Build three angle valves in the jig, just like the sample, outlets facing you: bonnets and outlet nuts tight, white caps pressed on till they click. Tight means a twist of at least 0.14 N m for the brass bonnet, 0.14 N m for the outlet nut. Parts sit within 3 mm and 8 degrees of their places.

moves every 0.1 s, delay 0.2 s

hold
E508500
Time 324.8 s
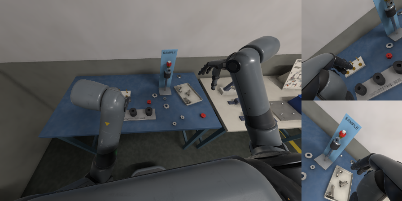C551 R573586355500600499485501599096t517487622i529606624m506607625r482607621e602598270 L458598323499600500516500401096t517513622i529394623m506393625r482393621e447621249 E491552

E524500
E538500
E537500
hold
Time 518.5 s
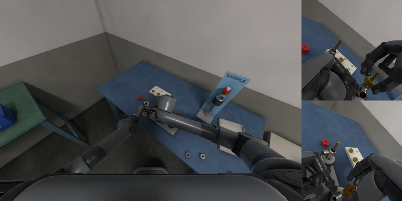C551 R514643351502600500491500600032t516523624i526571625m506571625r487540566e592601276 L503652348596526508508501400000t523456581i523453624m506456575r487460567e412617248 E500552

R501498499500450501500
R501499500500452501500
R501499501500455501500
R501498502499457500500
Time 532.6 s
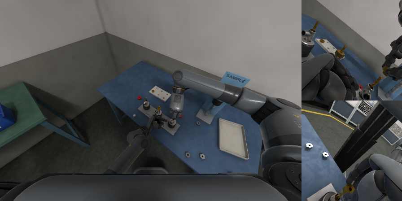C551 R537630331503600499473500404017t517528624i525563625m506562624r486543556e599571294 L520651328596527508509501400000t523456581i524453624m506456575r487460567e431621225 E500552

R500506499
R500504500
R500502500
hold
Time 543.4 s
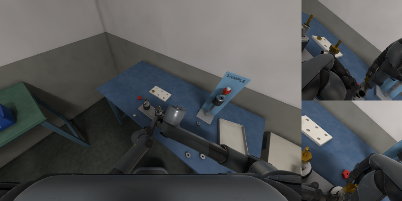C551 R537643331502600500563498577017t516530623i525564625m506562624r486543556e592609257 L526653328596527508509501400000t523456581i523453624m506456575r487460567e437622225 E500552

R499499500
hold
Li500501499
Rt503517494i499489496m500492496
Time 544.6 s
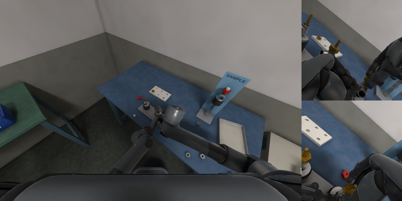C551 R537643331502600500563498577022t516527623i525566625m506565624r486543556e592609258 L526652328596527508509501400000t523457581i523453624m506456575r487460567e437622226 E500552

Rt501498500i500501500m500502500r500499505
Rr500499505
Rr500499505
R500500500500498500500
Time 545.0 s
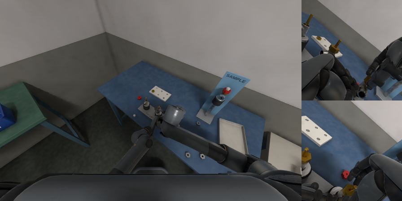C551 R537643331502600500563498577032t517522623i526571625m506570624r487542561e592609258 L526653328596527508509501400000t523457581i523453624m506456575r487460567e437622226 E500552

R500500500500479500500e524484497
R499499499500457500500
R500498498500447500500e551453489
R501498498500445501500
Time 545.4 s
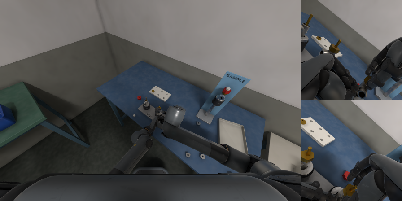C551 R537643331503600500553498585032t517522623i526571625m506571624r487541566e596607257 L526652328596527508509501400000t523457581i523453624m506456575r487460567e437622225 E500552

R500498498499444501500
R499498498499445501500
R499498499500449501500 Li500498501
R501499500500454501500 Li500499501
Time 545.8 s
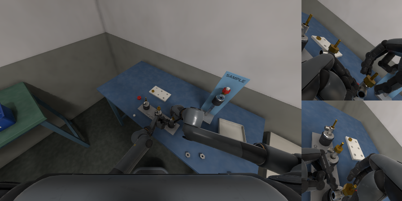C551 R537642331503600500474501597032t517522623i526571625m506571624r487541566e615585255 L526652328596527509509501400000t523457581i523453624m506456575r487460567e436622226 E500552

R502499501500458501500
R502499502500461501500 Li500501500
R501499501499462501500
R500499501499460500500
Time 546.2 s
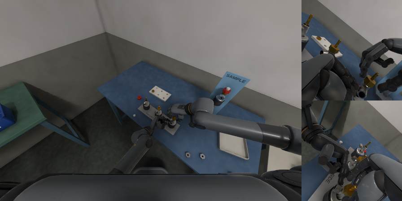C551 R537642331503600501417502556032t517522623i526571625m506571624r487541566e620565263 L526652328596527509509501400000t523456581i524452624m506456575r487460567e437622226 E500552

R500498501499456500500
R499498500499452501500
R499498500499448501500
R499499501499446500500
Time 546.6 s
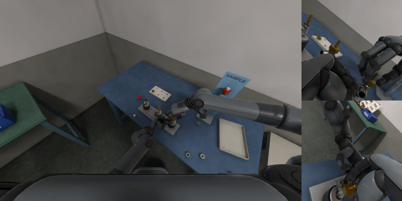C551 R538641332503600501400503499032t517522623i526571625m506571624r487541566e617561274 L526652328596527509509501400000t523456581i524452624m506456575r487460567e437622226 E500552

R499500501499444499500
R499500500499444499500
R499500500499444499500e467504531
R500501500500444499500
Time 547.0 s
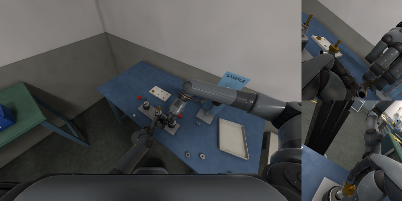C551 R537641331501600501432502427032t517522623i526571625m506571624r487541566e606567288 L526652328596527509509501400000t523456581i524452624m506456575r487460567e437622225 E500552

R500501501500445499500e471499523
R499501500499450499500e475489521
R499500500500470499500
R500500500500490499500
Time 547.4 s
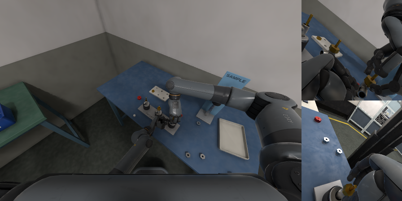C551 R537641332501600501508501400032t517522623i526571625m506571624r487541566e593569300 L526652328596527509509501400000t523456581i524452624m506456575r487460567e437622225 E500552

hold
R501500500500500500500
R500500500t500502501i500496500m500497501
R500501500t500508501i499494500m500492501
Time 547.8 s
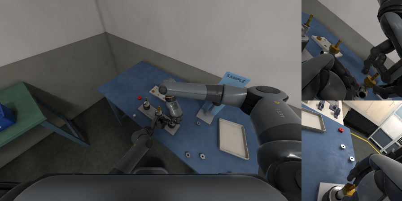C551 R537642332502600501534500406032t517522623i526571625m506571624r487541566e589566303 L526653328596527508509501400000t523456581i524452624m506456575r487460567e437622226 E500552

Rt500510500m500495500
Rt500506500i499494500m500494500
Rt500502499i500499499m500498499
Rt501511497i500494498m500493497r500500499
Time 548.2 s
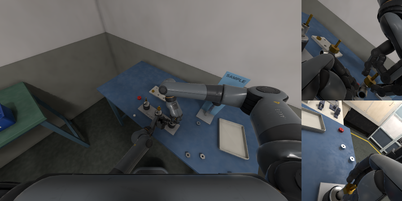C551 R537642332502600501534500406022t517528624i525566625m506565625r487541566e589566303 L526653328596527508509501400000t523456581i524452624m506456575r487460567e437622226 E500552

R500500499500505500500t502521493i499491497m500490495r500500497
R500500499500525500500t503526491i499488497m500488495e509498495
R501500499500545500500i499488496r500500497
R501500499500554500500i499487496m500487495r500500497
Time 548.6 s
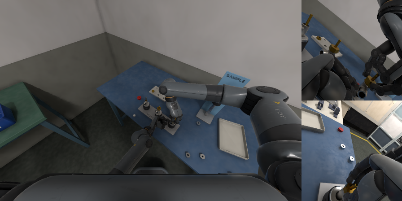C551 R537642332501600501532501405018t517530623i525564624m506563624r487541565e590566303 L526653328596527508509501400000t523456581i524452624m506456575r487460567e437622226 E500552

R501500499500556500500e530496477
R501500499500556501500t503524491m500488495r500500497 Li500501500
R500500500500555501500
R500500500500555500500r500501497 Li500502499
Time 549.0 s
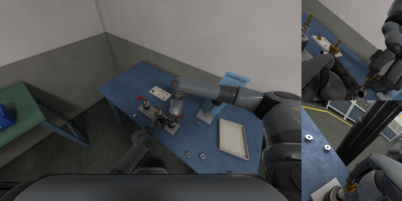C551 R537642331502600501459502409017t517530623i525564624m506563624r487541561e600565295 L526652328596527508509501400000t523456581i524452624m506456575r487460567e436622225 E500552

R500500500500555500500e528485466
R500500499501552501500t503523492i499488496m500489496r500501498 Li500503499
R500500499501548500500
R500500499501543500500t503522492r500501498 Li500503499
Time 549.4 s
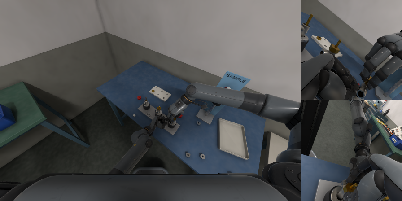C551 R537642331503600500405502469017t517530623i525564624m506563624r487542558e613561281 L526652328596527508509501400000t523456581i524452624m506456575r487460567e437622226 E500552

R499500500501539501500e511500476 Li500502499
R499500499501537501500t503521493i499489497m500490496e509519471
R499500499501538500500
R499500499501541500500e501538471 Li500503499
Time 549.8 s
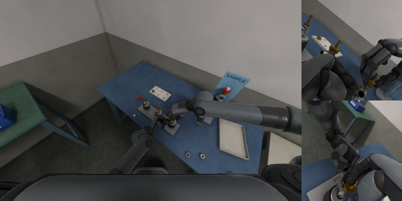C551 R538643332503600500406503535017t517530623i525564624m506563624r486543556e619558270 L526652328596527508508501400000t523456581i523453624m506456575r487460567e437622226 E500552

R499500500501544500500t503520493
R499500501501549500500i499490497m500491496
R499500501501554500500 Li500502499
R500499501501556499500e467558497 Li500501500
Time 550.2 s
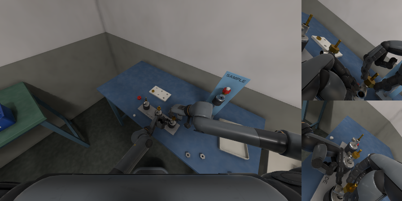C551 R537643331502600499443502582017t517530623i525564624m506563624r486543556e620573258 L526652328596527508509501400000t523456581i523454624m506456575r487460567e437622226 E500552

R500499501501556499500 Li500501499
R499500501501556499500 Li500501500
R499500501500551499500e450542514
R499499500500530499500 Li500499500
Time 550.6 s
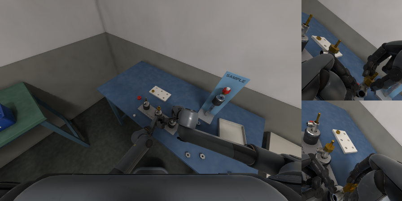C551 R537643331501600500521500598017t517530623i525564624m506563624r486543556e607597255 L526652328596527508509501400000t523456581i523454623m506456575r487460567e437622226 E500552

R499499500500510499500 Li500502499
hold
Li500501500
Li500501500
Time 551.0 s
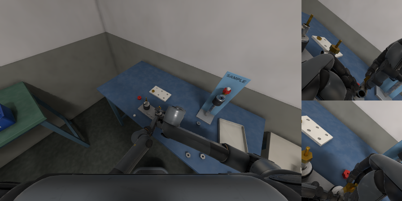C551 R537643331502600500563499577017t517530623i525564625m506563624r486543556e594608258 L526652328596527508509501400000t523456581i523453623m506456575r487460567e437622225 E500552

Li500503499
R500499500t501511497i500494498m500495498 Li500501499
Rt499500500i500499500m500499500
Rt500499500i500501500m500501500
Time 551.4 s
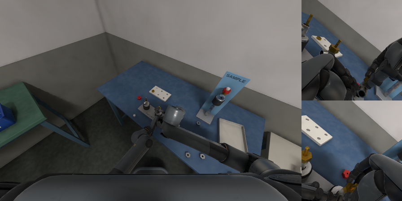C551 R537643331502600500563499577017t517530623i525564625m506563624r486543556e593608259 L526652328596527508509501400000t523456581i523453624m506456575r487460567e437622225 E500552

R500499500t500499500i500502500m500502500 Li500502500
R500498500500488500500t501499500i500503500m500502500 Li500501500
R500498500500465500500t500498500i500503500m500503500
R500499499500450500500t500494500i500505500m500506500r500499504e549457489
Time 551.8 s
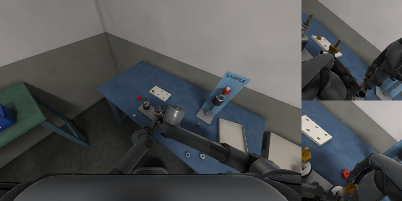C551 R537643331502600500563499577021t516528624i525566625m506564625r486543556e593608259 L526652328596527508509501400000t523456581i523454623m506456575r487460567e437622226 E500552

R501498498500445500500t500495500r500499505
R501498498500444500500t500497500i500502500r500499505
R499498498499444501500r500499506
R499499499499448501500r500499505
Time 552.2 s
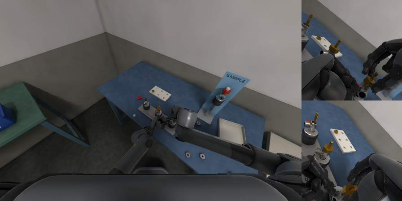C551 R537643331503600500503500600031t516523624i526570625m506570625r487542559e610592255 L526652328596527508508501400000t523456581i523455623m506456575r487460567e436622226 E500552

R500499500500453501500r500499504
R502499501500457501500r500500502
R502499501499460501500
R502499501499461501500r500500501
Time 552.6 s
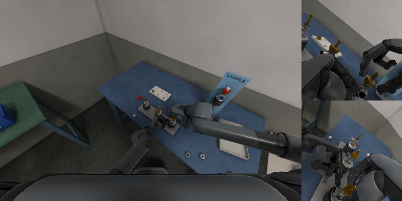C551 R537642331504600500432502573032t517522624i526571625m506571625r487540565e620570259 L526652328596527508509501400000t523456581i523455623m506456575r487460567e437622226 E500552

R501499501499461501500
R500499501499458500500
R499498501499454500500
R499499500499450501500
